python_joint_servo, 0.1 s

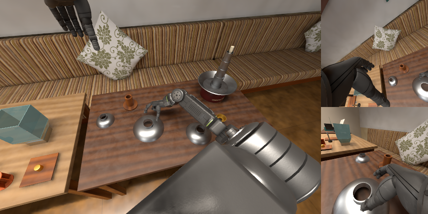R joints 5 36 -4 95 75 -63 -3, 482 -246 94, -14 57 -81, 97 24 0, 74, tips 13 -4 105, 20 83 105, 5 82 106, -8 34 55, -18 33 50. L joints 151 -1 -116 82 -61 70 -108, 470 -92 544, 0 0 -100, -100 0 0, 81, tips 13 10 103, 18 -89 104, 3 -90 105, -11 -90 102, -24 -88 86. Torso joints 723. Camera 115 -47 668, 52 -37 -77, -58 -81 0
right.servo_j([0.092, 0.637, -0.067, 1.656, 1.307, -1.104, -0.050])
right.gripper.move(0.074)
right.move_thumb(0.013, -0.004, 0.105)
right.move_index(0.020, 0.083, 0.105)
right.move_middle(0.005, 0.082, 0.106)
right.move_ring(-0.008, 0.034, 0.055)
right.move_little(-0.018, 0.033, 0.050)
left.servo_j([2.635, -0.018, -2.024, 1.428, -1.059, 1.220, -1.886])
left.gripper.move(0.081)
left.move_thumb(0.013, 0.010, 0.103)
left.move_index(0.018, -0.089, 0.104)
left.move_middle(0.003, -0.090, 0.105)
left.move_ring(-0.011, -0.090, 0.102)
left.move_little(-0.024, -0.088, 0.086)
torso.move(0.723)

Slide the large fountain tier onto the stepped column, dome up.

right.servo_j([0.086, 0.626, -0.075, 1.654, 1.296, -1.092, -0.053])
right.move_index(0.020, 0.082, 0.105)
